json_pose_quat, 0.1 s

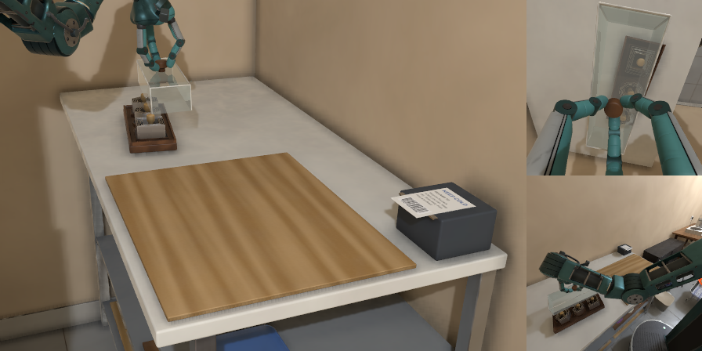R 628 -32 172, 7 -11 -99, -33 94 -13, 21, tips 0 -19 152, 16 9 152, -17 10 152. Camera -629 -808 541, 85 35 -40, 39 -92 2
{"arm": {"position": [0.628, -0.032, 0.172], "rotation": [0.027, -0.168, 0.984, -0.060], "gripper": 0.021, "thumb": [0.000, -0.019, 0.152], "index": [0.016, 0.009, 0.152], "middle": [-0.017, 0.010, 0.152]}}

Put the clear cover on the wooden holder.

{"arm": {"position": [0.621, -0.002, 0.169], "rotation": [0.027, -0.156, 0.985, -0.065], "gripper": 0.006, "thumb": [0.000, -0.005, 0.145], "index": [-0.003, -0.002, 0.141], "middle": [0.002, -0.001, 0.141]}}
